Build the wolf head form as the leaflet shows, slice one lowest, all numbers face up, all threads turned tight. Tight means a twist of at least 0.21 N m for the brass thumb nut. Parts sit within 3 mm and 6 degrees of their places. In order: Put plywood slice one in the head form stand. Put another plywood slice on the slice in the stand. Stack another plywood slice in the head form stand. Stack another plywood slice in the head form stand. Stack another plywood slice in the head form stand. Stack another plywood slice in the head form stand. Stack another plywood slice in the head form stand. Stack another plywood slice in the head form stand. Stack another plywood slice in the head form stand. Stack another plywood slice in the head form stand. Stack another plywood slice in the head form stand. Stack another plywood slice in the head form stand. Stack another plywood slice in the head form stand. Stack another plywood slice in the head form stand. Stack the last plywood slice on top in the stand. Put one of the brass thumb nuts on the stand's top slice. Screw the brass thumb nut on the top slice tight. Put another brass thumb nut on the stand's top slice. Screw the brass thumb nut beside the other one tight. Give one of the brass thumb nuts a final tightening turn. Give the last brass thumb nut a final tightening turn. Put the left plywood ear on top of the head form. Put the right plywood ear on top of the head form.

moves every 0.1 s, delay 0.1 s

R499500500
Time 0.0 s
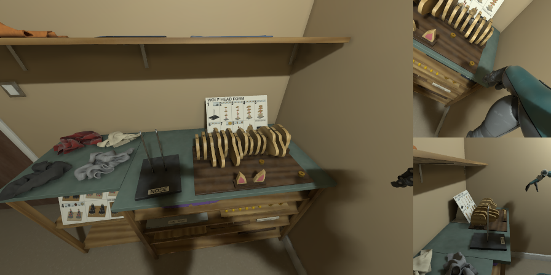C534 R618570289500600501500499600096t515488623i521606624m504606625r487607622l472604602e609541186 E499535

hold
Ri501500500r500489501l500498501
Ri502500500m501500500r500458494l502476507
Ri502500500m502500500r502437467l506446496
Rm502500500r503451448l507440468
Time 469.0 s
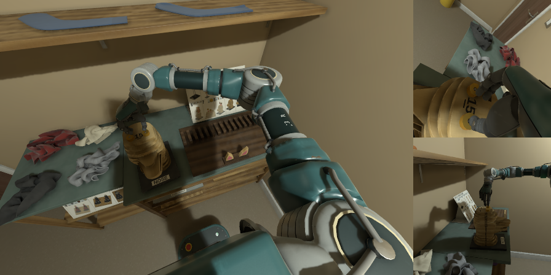C553 R431602339499600500403500476034t514522624i523571625m506571625r490540566l478539559e534554333 E480553

R505499501500484500500
R505500502500485499500
R506499502500485499500
R506500501500485500500e492500500
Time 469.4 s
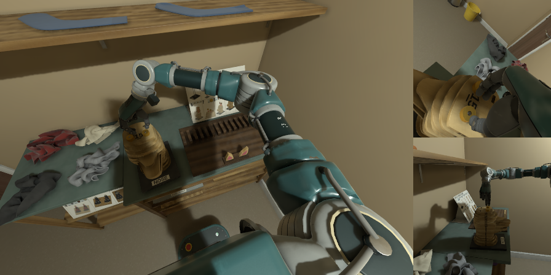C553 R433602340500600500411500454034t514522624i523571625m506571625r490540566l478539559e532557333 E480553

R505500501500486500500e491499500
R504500501500488500500e492504499
R503505500500492500500e494507499
R501512499e497507499
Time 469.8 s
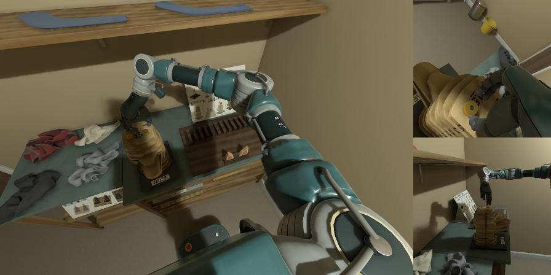C553 R436601341499600500422499438034t514522624i523571625m506571625r490540566l478539559e529557332 E480553

R500514499500499499500
R500513498
hold
R499502499
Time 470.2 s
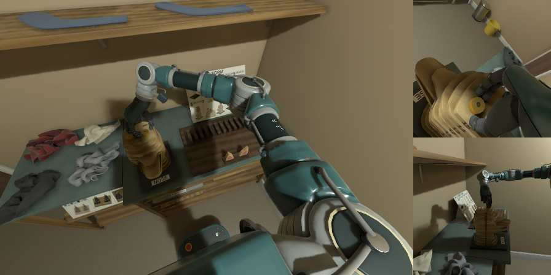C553 R436607341500600500423500436034t514522624i523571625m506571625r490540566l478539559e529560332 E480553

R499500499
hold
Rt501503500i500498500m500498500
R500499498501499500500t501505500i500495500m500495500
R501499497501498500500t500505500
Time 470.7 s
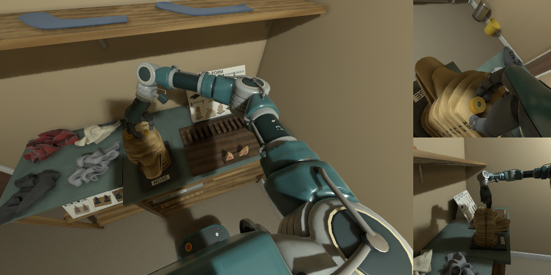C553 R436607341500600500423500436032t515523624i523570625m506570625r490540566l478539559e529560332 E480553

R501499497500499500500t500505500i500495500m500495500
R500500498500501500500t500504500i501500500m499500500
R500500499500501500500t500504500i500501500m500501500
R500500499500499500500t501509497i499494498m500495498r500500499l501500499
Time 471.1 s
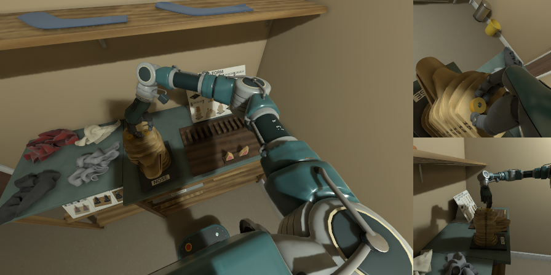C553 R436607341500600500423500436024t515528625i524567626m506567625r490540566l478539559e529560332 E480553

R499500498500500500500t502518494i498488497m500489496r500500497l501500497
R499500498500502500500t503525490i498483495m499484494
R500499498500508500500i498485495r500500497l501500497
R500499499500514500500t502526490r500500497l501501497
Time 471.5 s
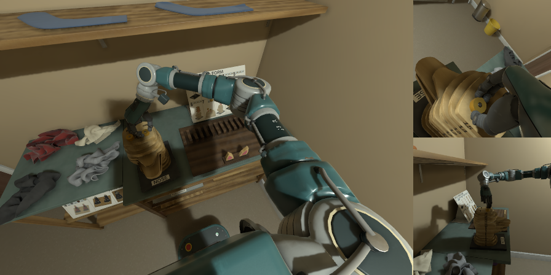C553 R436607341500600500422500437020t516530624i524565625m506565625r490540563l479539557e529561332 E480553

R500499499500517500500i498486496m500488495r500500497
R499499499500517500500m500487495r500500497l500500498
R499500500501517500500r500500497l500500498e512492501
R499500500501517500500
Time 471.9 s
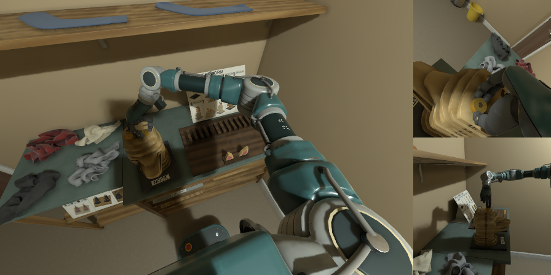C553 R436607341500600500409500458019t512531624i524564625m506565625r490540560l479539554e534560333 E480553

R499499500500518500500t508525490r500501498l500501498
R499500501500518500500
R499500501501517500500
R499499501501516500500r499501499l500501499
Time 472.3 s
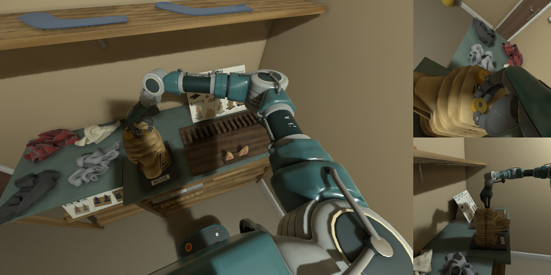C553 R436607341500600500402500482019t512531623i524564625m506565625r490541557l479540552e539556333 E480553

R499500501500511500500
hold
Rt509526490r500502499l500501500
hold
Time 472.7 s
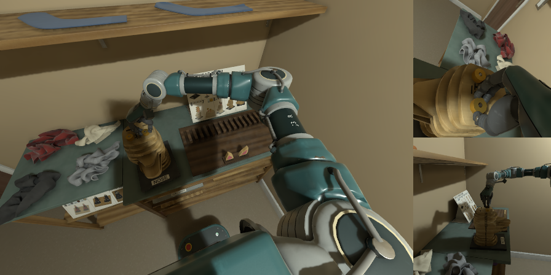C553 R436607341499600499400499494019t512531623i524564625m506565625r490542557l478541551e540555333 E480553

R499499501501502500500
R499499501501508500500
R499500501501515499500e503489500
R499500501501519499500
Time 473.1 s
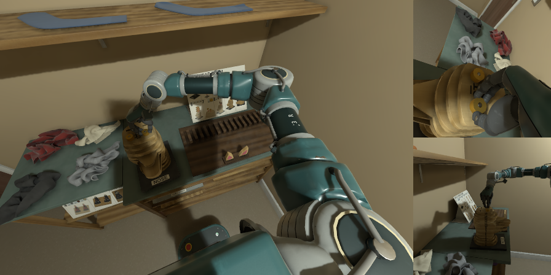C553 R436607341499600500400499501019t513531624i524564625m506564625r490543556l478542551e541554333 E480553

R499500501501519500500t510526490i497486495
R500499501500512500500
R500499502500505500500
hold
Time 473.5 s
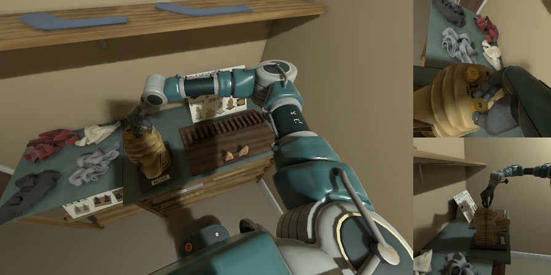C553 R436607341499600499402500521019t513530624i524563625m506564625r490543556l478542551e542551333 E480553

hold
R499500501501509499500
R499500501501517499500e496491500
R500500501501520499500
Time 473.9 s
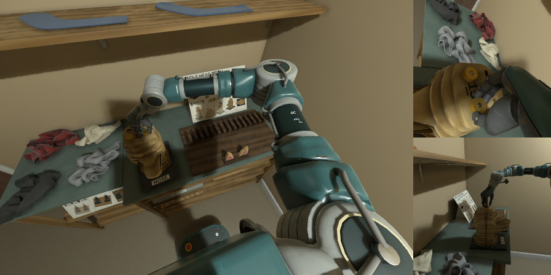C553 R436607341499600500403500525019t513530624i525563625m506564625r490543556l478542551e542550333 E480553

R500500502501519499500
R500500502501512499500t513527489
hold
R501500503500502500500t516527489m500487494
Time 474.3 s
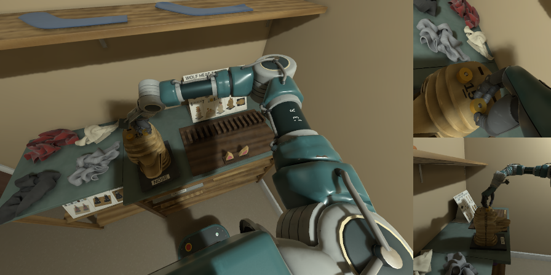C553 R436607341500600500411500546018t510531623i525562625m506565625r490543556l478542551e540548333 E480553

hold
hold
R499500499500500500500
Rt517527489i496486495
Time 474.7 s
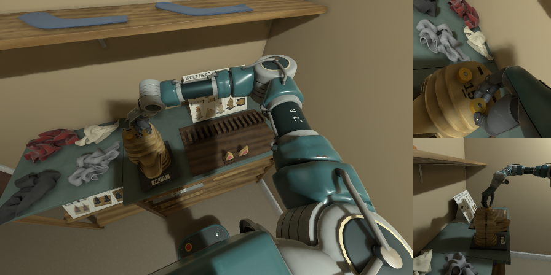C553 R436607341499600499411500546018t511530623i525563625m507565625r490543556l478542551e540548333 E480553

hold
hold
R499500498500500500500
hold
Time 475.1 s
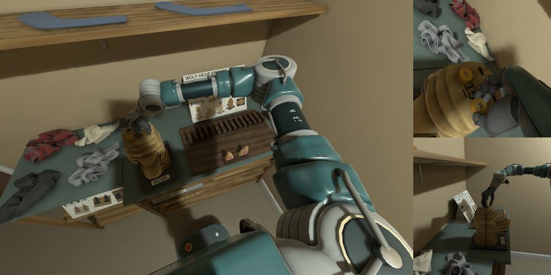C553 R436607341499600499411499545019t512530624i525563625m507565625r490543556l478542551e540548333 E480553

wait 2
R499500499t514527490
R500500501501502499500t508513497i498494498m499494498
R500499502t501500500i500501500m500500501
R500500503501503499500t500499500m500501500
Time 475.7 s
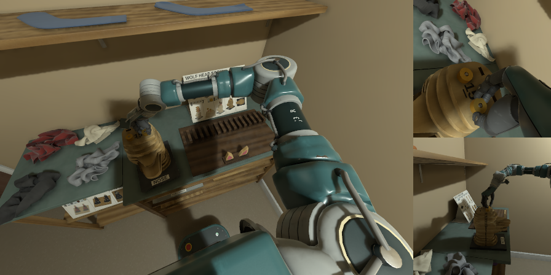C553 R436607340499600499411499545019t512530624i525563625m506565625r490543556l478542551e540548333 E480553

R501498502501504499500t501499500i500502500m500502500
R500489500t500499500i500501500m500503500
R499481498500500500500t500500499m500501500
R497484496500495500500t501494500i500504500m500505500r500499502l500499501
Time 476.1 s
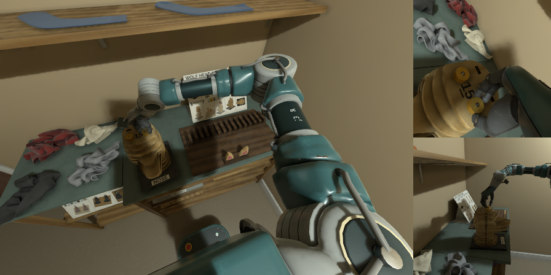C553 R436605342500600500412500548024t512527624i525566625m506567625r490543556l478542551e540547333 E480553

R495492496500490500500t502495500i499505500m500503500r500497503l501498503
R493497496500487500500m500503500r500498506l501498506
R493499496500485500500r500500504l500499504
R493500495500484500500t501500500r500500503
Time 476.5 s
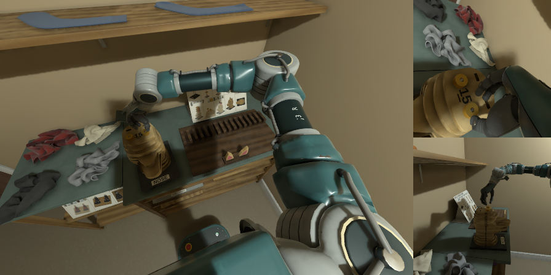C553 R435601341500600500407500537033t514523624i524570625m506571625r490541560l479540554e540545333 E480553

R493500495500484500500r500500502l500500502e495502500
R492500495500483500500r500500502
R492499496501483500500r500500502
R493499496500484500500r500500502l500500501
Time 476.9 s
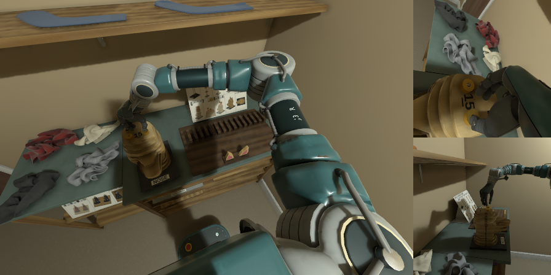C553 R432600339500600500401500513034t515522624i524571625m506571625r490541563l478540557e537546333 E480553

R493500495500484500500
R493500495500484500500r500500502l501500501
R493500495500484500500
R492499496500484500500
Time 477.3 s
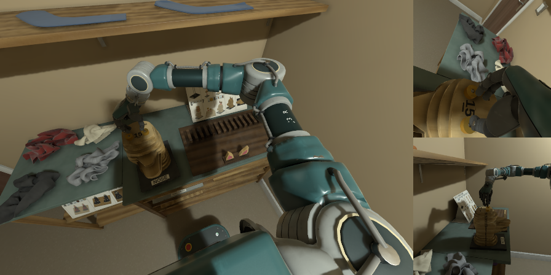C553 R429600338500600501401500489034t515522624i524571625m506571625r490541565l478540559e533550333 E480553

R493500496500484500500l500499501
R493500495500484500500e486507498
R493500495500484500500e482504498
R492500495501484500500
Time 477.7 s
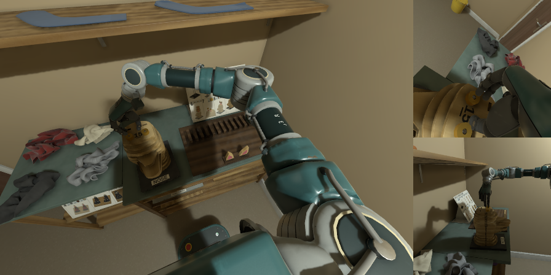C553 R426600337500600500406500466034t515522624i524571625m506571625r490541566l479539560e528554332 E480553

R493500496501484500500
R493499496500485500500
R494500496500487500500
R496506497500491500500
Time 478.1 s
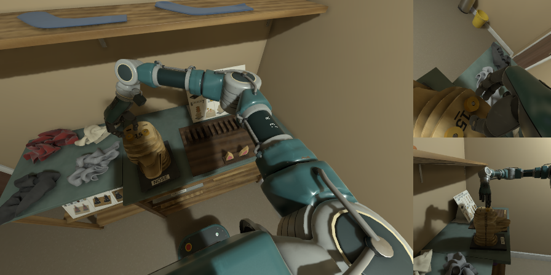C553 R424601336500600501415500447034t515523624i524571625m506571625r490541566l479539560e520556331 E480553

R498511498500495500500
R499513498
R499513498
R499508499501500500500
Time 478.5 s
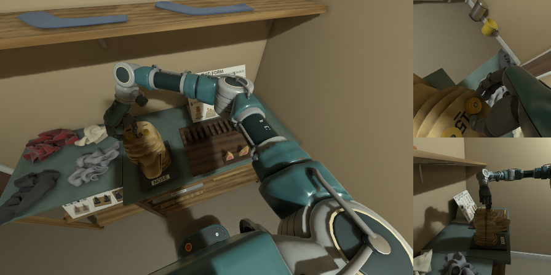C553 R422605335499600500422500437034t515523624i524571625m506571625r490541566l479539560e517559330 E480553

hold
hold
R500500498
Rt500502500i500498500m500497500
R500500498500499500500t500504500i500495500m500495500
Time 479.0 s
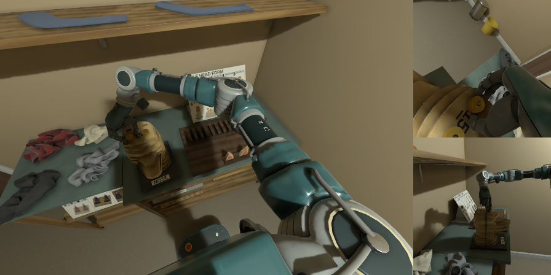C553 R422607335499600501422500437034t515523624i524571625m506571625r490541566l479539560e517560330 E480553

R501499497500498500500m500495500
R501499497500499500500t500503500i499500500m500495500
R500500498500501500500t500503501m500498500
Ri500502500m500500499
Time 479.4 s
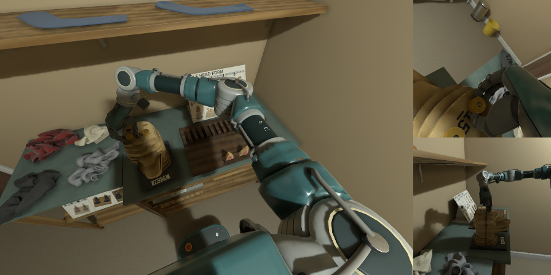C553 R423607335499600501423500436026t515526624i524568625m506567626r490541566l479539560e517560330 E480553

R500500499500499499500t500504500
Rt500506500
R500499498500502500500t500506500
R500499498500510500500t500504499i500498500m500498500e509496502
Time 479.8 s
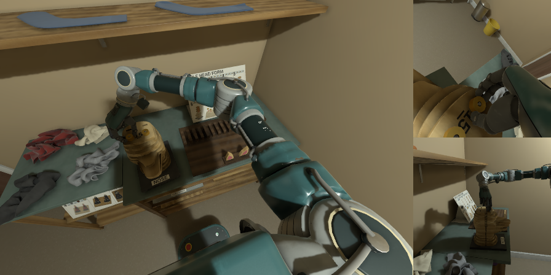C553 R422607335500600501423501436024t515530625i524570625m506567625r490541566l479539560e517560330 E480553

R499500498500516500500t501512495i499493498m500494498r500500497l500501498
R499500498500519500500t503521492i498489497m499489496l501500497
R499500499500520500500t504524491i498488497m499488495r500500497l501500497
R499499499501520500500t505521493i499491498m499490496r500500497l501501497
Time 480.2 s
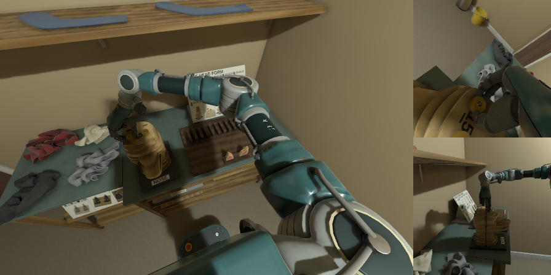C553 R422607335500600501414500449021t514532624i524568625m506567625r490541565l478539559e521559331 E480553

R499499499501519500500t507523491i499490497m500489496r500500497l501500497e512490502
R499499499500519500500t507525490i498488497m500489496r500500497l500500498
R499499499500518500500t508525490r500500497l500500498
R499499498501512500500t509525490i497488496l500500498
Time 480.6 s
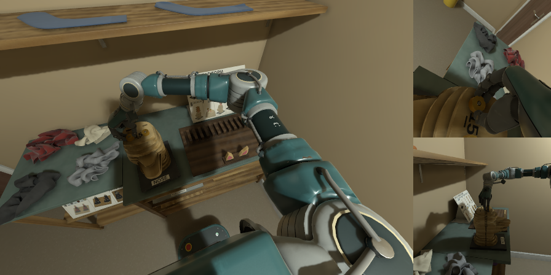C553 R422607335500600501402501479018t511533623i525567625m506565624r490540561l479539554e526555332 E480553

Rt511525490r500501497l500501498
hold
Rt513525490l500501499
R499499499500502500500r499501499l500501499
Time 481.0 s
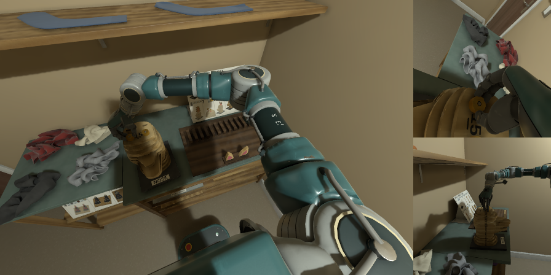C553 R422607335500600501401501489017t509533623i525566625m506565624r490541557l479540552e527553332 E480553

R499499499500509500500e501492501
R499499499500516500500t514526490r500501499l500501499
R499499499500519500500
R499499500500518500500t515526489i497488496r500501499
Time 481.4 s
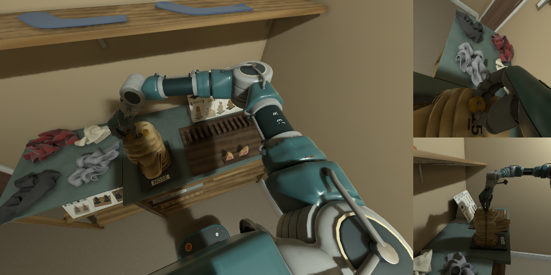C553 R422607335500600501400500500017t510533623i525566625m506564624r490542556l478542551e528550332 E480553

R498499499501512500500
hold
R498499496i497485496m500498499
hold
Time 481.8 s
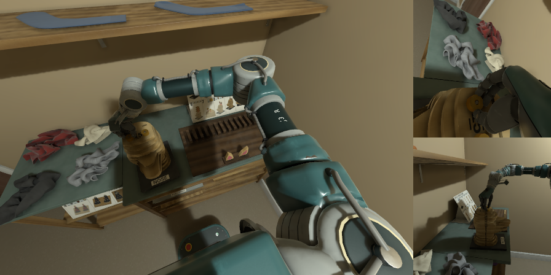C553 R422607335500600501402500518014t513534623i524568625m506559622r490543556l478542551e527548332 E480553

R498499496500501500500
R497499496500508500500
R497499496500515500500e495491499
R497499495500518500500t513525489
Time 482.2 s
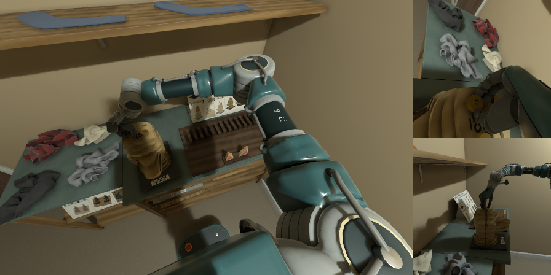C553 R422607335500600501403500525014t512535623i524567625m506559622r490543556l478542551e527547332 E480553

R497499495500518500500
R497499495500511500500
R496499494500504500500t515523490m500497499
hold
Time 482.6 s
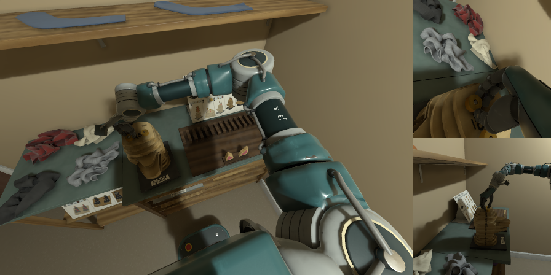C553 R423607336500600501410500544011t512536623i523566625m506557621r490543556l478542551e526544332 E480553

hold
R499500498500500500500
hold
hold
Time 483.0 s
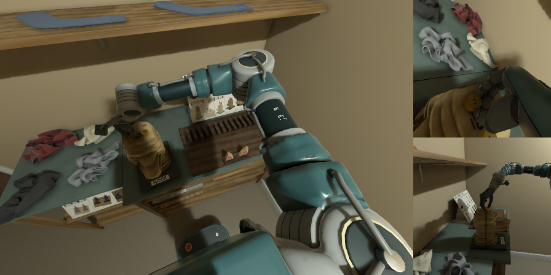C553 R423607336500600501411499545009t514536623i523566625m506555621r490543556l478542551e526544332 E480553

hold
R495499493500496499500t511519492i498488496
R494499491500493499500t505508498i499495499
R493499490499496500500t501500500i500501500
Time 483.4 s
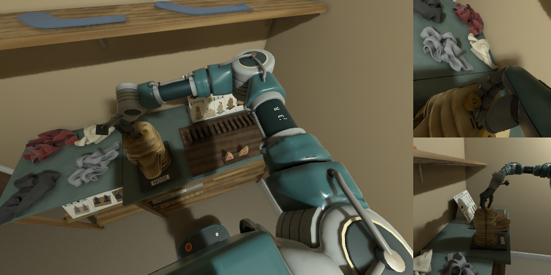C553 R423607336501600502409500542010t514536623i523566625m506555621r490543556l478542551e526545332 E480553

R493500490498497501500t501500500m500501500e498501500
R494501491499486501500t503500499i501502500m500503500e500499500
R496501492499472500500t505501499i500503500
R496500492499464500500t505498500i500505500m500508502
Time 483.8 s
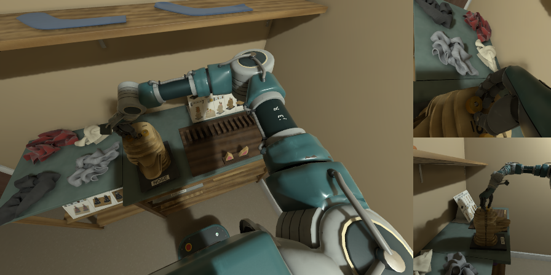C553 R422607335500600501404500528015t511531623i523568625m505554619r490543556l478542551e526544331 E480553

R496500492499461500500t504494500m501513504r500499502l500499501
R496500492500460500500t504493501i501501500m501517506r500498506l501498505e492538498
R498500495500458500500t504495501i501498501m501513505r500499505l500498504e484541495
R501501498499455500500t504498501m500504502r500499503l501499506
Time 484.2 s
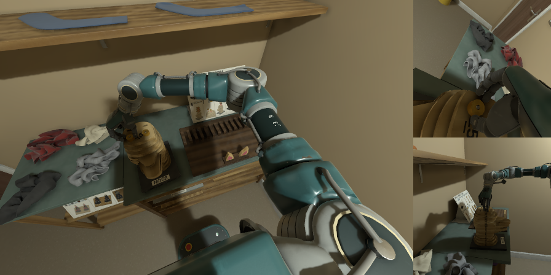C553 R421608334500600501404501473033t514523624i524572625m506569624r490541560l478540554e525555332 E480553

R501501499499461500500i500498500m500498500r500498503
R499499499499479501500t499501500r500498503l501499504
Rt498502500r500499503l500500502
R501499498l500500501
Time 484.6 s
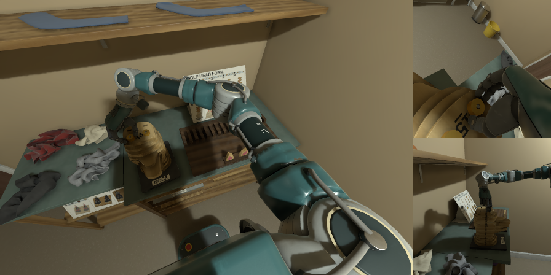C553 R422608334499600500424499435032t516522625i524569625m506569625r490539564l479539559e516562329 E480553

Rr500501501
Rr500501501
Rt500501500r500501501
hold
R500500499
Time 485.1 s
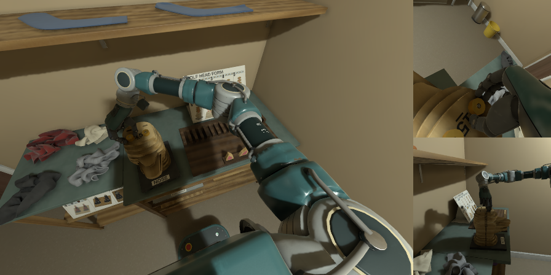C553 R422608334499600500424499435030t515524625i524569625m506569625r490540566l479539559e516562329 E480553

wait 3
R499500499500501499500
R499500499500503500500
hold
hold
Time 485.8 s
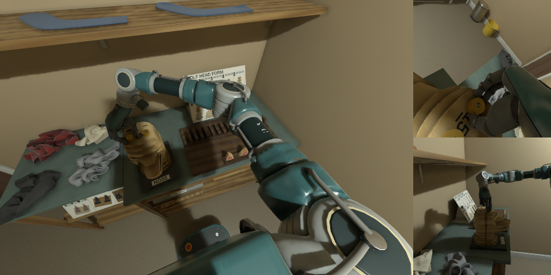C553 R422608335499600500422499437030t515524625i524569625m506569625r490540566l479539559e516562330 E480553

hold
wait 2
R500500497501499499500t500506500i500495500m500495500
R501500497501498499500
R501499497500499500500t500506500i500495500m500495500
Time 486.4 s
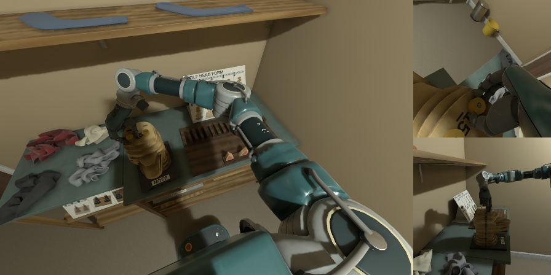C553 R422608334500600500423500436025t515526625i524567625m506567625r490540566l479539559e516562330 E480553

R500499497500501500500t500500499i500499500m500495500
R499500498500500500500t501511497i499495499m500495498r500500499l500500499
Rt503523493i498491497m500491496r500500497l500500497
R500499498t503524493i498490497l501500497
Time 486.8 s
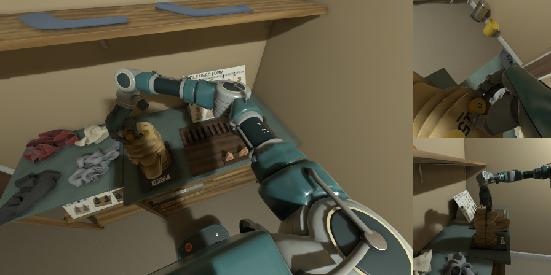C553 R422608334500600500423500436023t515527625i524565625m506564626r490540566l479539559e516562330 E480553

R500499498500503500500t502522493i499491497r500500497
R499499497500509500500t502522493i499490497r500500497l501501498
R499499497500516500500t503521493i499491497l500500498
R499499498500519500500t504524492i498490497m499491496r500500497l500500498e514494504
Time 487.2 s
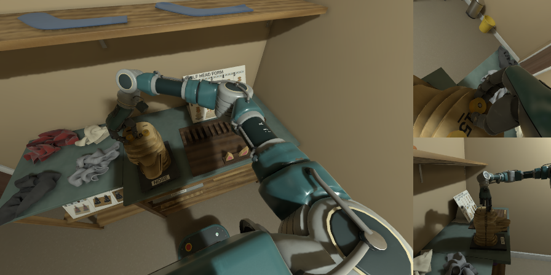C553 R422608334500600500418500443020t514529625i524564625m506564625r490540561l479540555e518562330 E480553

R499499498500520500500t505525491m499489495l500500498
R499499499500520500500t507527489i498489496m499488494r500501497l500501498
R499499499501520500500t509528489i498489496m500487494l500501498
R498499499501520500500l500501498
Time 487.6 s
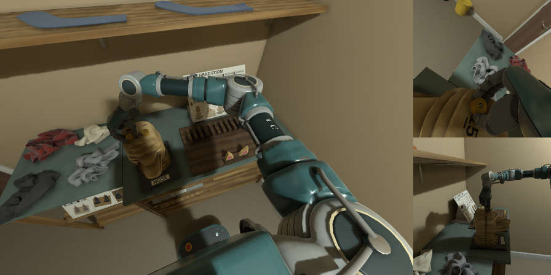C553 R422607334500600500405500469018t510530624i524563625m506564625r490541558l479540553e524559332 E480553

R498499500500518501500t512527490r499501499
R498499500500512501500
Rt515528490m498486494r499501499l500501499
hold
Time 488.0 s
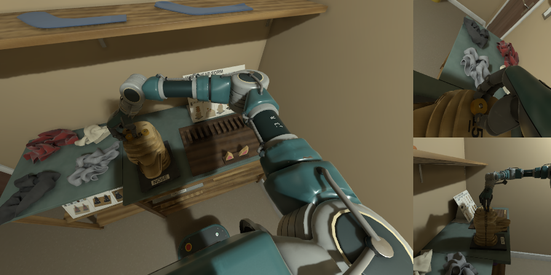C553 R422607334499600500401499489018t508530624i525561624m507564625r490542557l478541551e527556332 E480553

Rt516528489r500501499
R499499500501502500500
R499499500501508500500t517529489
R499499500500515500500e501487501
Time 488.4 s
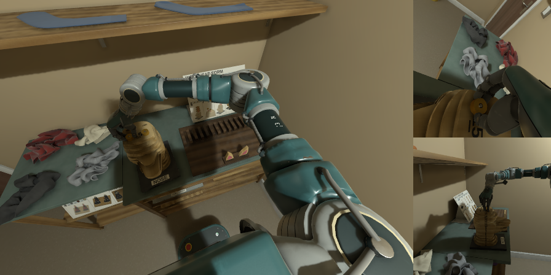C553 R422607334499600500400499491018t509530624i525562624m506564625r490542556l478542551e527556332 E480553

R499499500500518500500
R499499500500518500500
R499499501501512500500
hold
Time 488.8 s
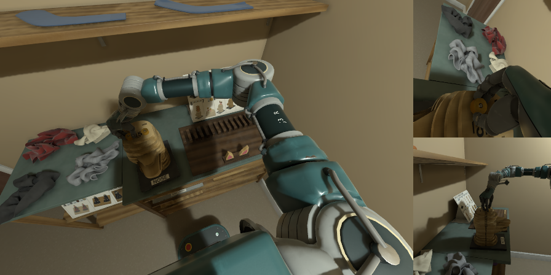C553 R422606334499600500401499514018t511530624i525562624m506564625r490543556l478542551e528550333 E480553

Rt516529488i497489496r500501500
hold
R499499501500502500500
R499499500500507499500
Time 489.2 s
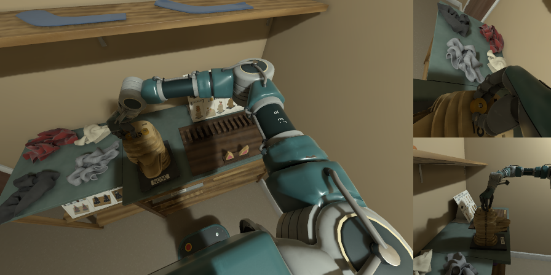C553 R422606334499600500401499515019t513530624i525562624m506564625r490543556l478542551e528550333 E480553

R499499500500511499500
R498499500501509500500
hold
R499499501
